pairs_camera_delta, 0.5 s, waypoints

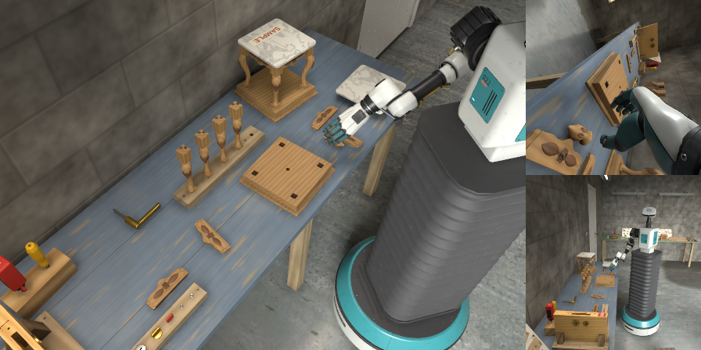R 257 -142 1600, -47 25 85, -57 64 -51, 57, tips 15 11 124, 21 82 125, 4 83 125, -12 83 122, -28 86 110. Base. Camera 1268, 0 -62 -79

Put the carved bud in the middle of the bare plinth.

position x=+0 y=+0 z=-1 rotation rx=+0.1 ry=+0.0 rz=+0.0 grip=+1 thumb thumb_x=+0 thumb_y=+0 thumb_z=+0 index index_x=+0 index_y=+0 index_z=+0 middle middle_x=+0 middle_y=-1 middle_z=+0 ring ring_x=+0 ring_y=+0 ring_z=+0 little little_x=+0 little_y=+0 little_z=+0 | base forward=+2 left=-3 turn_left=-2.3
